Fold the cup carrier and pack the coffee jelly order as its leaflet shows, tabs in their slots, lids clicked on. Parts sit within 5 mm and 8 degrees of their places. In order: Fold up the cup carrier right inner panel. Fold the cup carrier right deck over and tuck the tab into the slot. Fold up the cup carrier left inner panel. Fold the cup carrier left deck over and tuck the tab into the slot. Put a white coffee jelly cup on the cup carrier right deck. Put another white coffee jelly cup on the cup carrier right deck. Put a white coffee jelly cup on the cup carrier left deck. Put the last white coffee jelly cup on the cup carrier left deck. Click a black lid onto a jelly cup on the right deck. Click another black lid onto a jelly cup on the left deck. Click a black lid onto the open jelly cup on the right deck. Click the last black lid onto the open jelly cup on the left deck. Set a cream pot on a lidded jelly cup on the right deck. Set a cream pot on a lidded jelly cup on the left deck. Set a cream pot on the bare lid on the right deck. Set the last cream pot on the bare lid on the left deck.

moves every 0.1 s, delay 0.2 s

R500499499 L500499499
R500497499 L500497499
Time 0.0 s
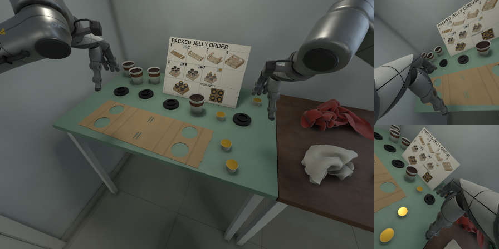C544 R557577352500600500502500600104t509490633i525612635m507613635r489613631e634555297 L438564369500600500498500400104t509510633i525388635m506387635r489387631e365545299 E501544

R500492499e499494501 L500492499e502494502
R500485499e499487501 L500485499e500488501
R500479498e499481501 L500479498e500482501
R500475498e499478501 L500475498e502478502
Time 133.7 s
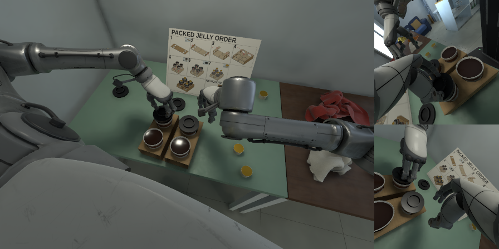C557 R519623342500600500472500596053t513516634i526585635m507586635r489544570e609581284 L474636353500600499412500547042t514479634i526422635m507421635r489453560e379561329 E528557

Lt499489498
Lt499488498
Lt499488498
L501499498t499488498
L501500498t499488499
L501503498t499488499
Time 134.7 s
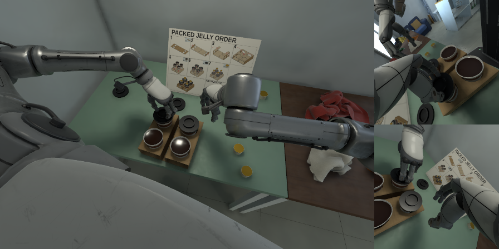C557 R520622342500600500472500596053t513516634i526585635m507586635r489543571e610581284 L474638352500600499412500547043t514480634i526421635m507420636r489453560e379563329 E528557

L501506499t500488498
L501506499t500488498
L500509499t500487498
L500512499500501500500t500487498i499504500
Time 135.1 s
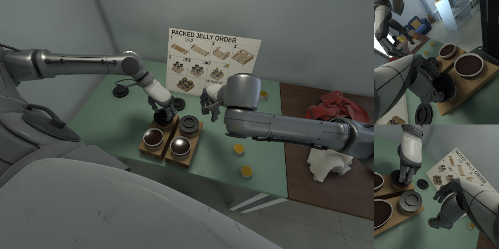C557 R520622342500600500472500596053t513516634i526585635m507586635r489543571e610581284 L474641353500600500412500547043t513481634i526422635m507421635r489453560e380564330 E528557

L500514499t501486498
L500515499t501486498
L499514500t501486498
L499510500t501486498
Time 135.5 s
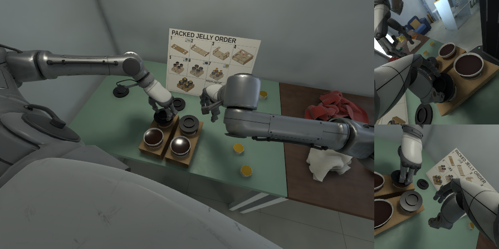C557 R520622343500600500472500596053t513516634i526585635m507586635r489543571e610581285 L475641354500600500412500548043t513481634i526423635m507421635r489453560e380565331 E528557

L499506499t501486498
L499500499t501486499
L500496499t501486499
L500493498t501488498i499505499
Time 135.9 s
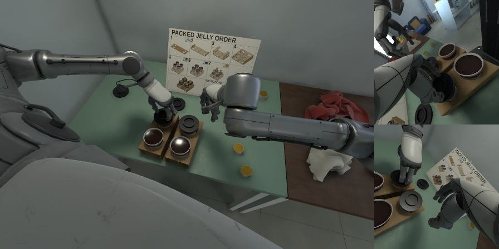C557 R520622342500600500472500596053t513516634i526585635m507586635r489543571e610581285 L474641353500600499412500548043t513481634i526422635m507421635r489453560e380565330 E528557

L501492498t501488498m500507498
Lt501488498
L500497498t501488498
Lt501488498
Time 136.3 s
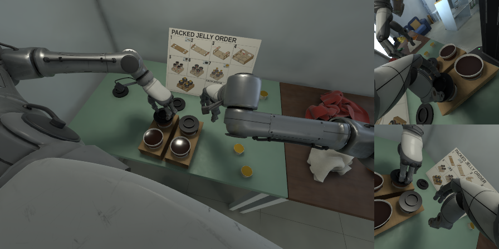C557 R520622342500600500472500596053t513516634i526585635m507586635r489543571e610581284 L474639352500600500412500548043t514480634i526421635m507420636r489453560e380563329 E528557

Lt501488498
Lt501488498
Lt501488498
Lt501488498
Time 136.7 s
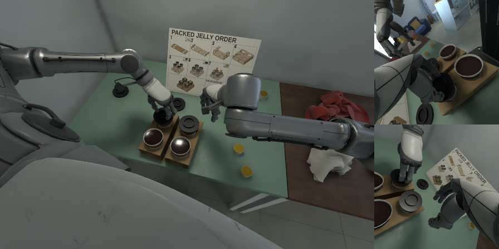C557 R520622342500600500472500596053t513516634i526585635m507586635r489543571e610581284 L474639352500600500412500548043t514480634i526421635m507420636r489453560e380563329 E528557

Lt501488498
Lt501488498
L501499499t501488498
L501501499t501488498
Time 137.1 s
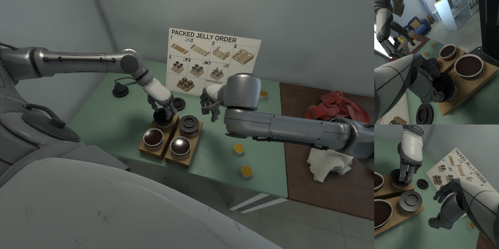C557 R520622342500600500472500596053t513516634i526585635m507586635r489543571e610581284 L474639352500600500412500548043t514480634i526421635m507420636r489453560e380563329 E528557

L500503498t501488498
L500504498t501488498
R499500500e499497502 L500503498t500492499i500503500m500505499
R494505508500499500500e493499506 Lt500498500i500501500m500501500
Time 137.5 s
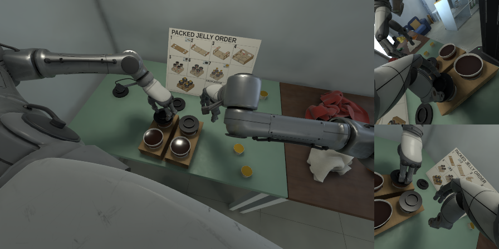C557 R520622342500600500472500596053t513516634i526585635m507586635r489543571e610581284 L474640352500600499412500548043t514480634i526421635m507420635r489453560e380564329 E528557

R487511517500497500500e485502510 L501500499t500501500i500499500m500499500
R479517527500496500500e476505514
R475521535501495500500i499501500m500501500e470506516 Li500499500m500499500
R472523538501493500500e466506516 L500499499t500501500i500498500m500498500
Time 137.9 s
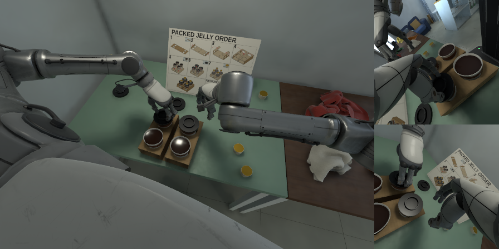C557 R516626348500600499469501595053t513516634i526585635m507586635r489543571e607580287 L474640353500600500412500548045t513481634i526421635m507419636r489453560e380564329 E528557

R471524538501493501500t500499500e463505516 L500497499t499504500i500496500m500496500
R472524538502493501500i500501500 L500489500t499505500i499493500m500495500r500501504
R472524538502492501500 L497481502500499500500t500502500i499495500r500503507
R472525537502493501500 L487480510500496500500i500498500m500499500r500503507
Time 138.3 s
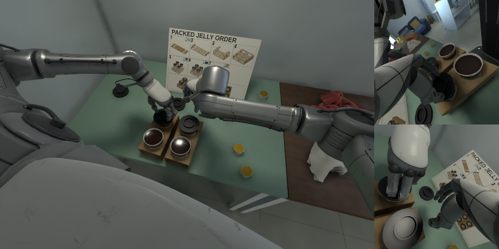C557 R502638366500600499458501591054t513516634i525586635m507586635r489543571e588582295 L474639352500600500412500548052t513484634i526416635m507415635r489454561e380563329 E528557

R472526535502494500500e449495514 L476486519500493500500r500501506
R475524532502495500500e450485514 L467495527500491500500r500500504
R481521526502496501500e454487511 L462503532500488500500r500500503
R489517517e466497504 L461508533500486500500
